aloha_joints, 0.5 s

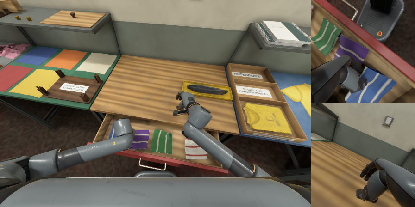R joints -4 38 -39 123 -18 -53 74, 510 -131 861, 34 22 -91, 94 -16 31, 34, tips 16 21 123, 26 72 124, 6 72 124, -13 40 66. L joints 14 50 -67 116 16 -76 -38, 387 205 702, 39 64 -67, 11 68 72, 0, tips 17 -42 121, 25 -59 124, 6 -58 124, -14 -43 56. Torso joints 662. Base. Head 0 55. Camera 122 0 1406, 57 0 -82, 0 -100 0
[0.238, 0.864, -1.163, 2.027, 0.275, -1.319, -0.666, 0.00, 0.017, -0.042, 0.121, 0.025, -0.059, 0.124, 0.006, -0.058, 0.124, -0.014, -0.043, 0.056, -0.065, 0.662, -0.683, 2.139, -0.322, -0.933, 1.298, 0.36, 0.016, 0.021, 0.123, 0.026, 0.072, 0.124, 0.006, 0.072, 0.124, -0.013, 0.040, 0.066, 0.662, 0.000, 0.000, 0.000, -0.001, 0.959]

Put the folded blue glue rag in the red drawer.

[0.261, 0.793, -1.206, 1.962, 0.234, -1.389, -0.637, 0.00, 0.019, -0.054, 0.117, 0.024, -0.051, 0.121, 0.006, -0.051, 0.120, -0.013, -0.042, 0.057, -0.065, 0.662, -0.683, 2.140, -0.323, -0.933, 1.298, 0.36, 0.016, 0.022, 0.123, 0.026, 0.072, 0.124, 0.006, 0.072, 0.124, -0.013, 0.041, 0.066, 0.662, 0.000, 0.000, 0.000, -0.001, 0.959]
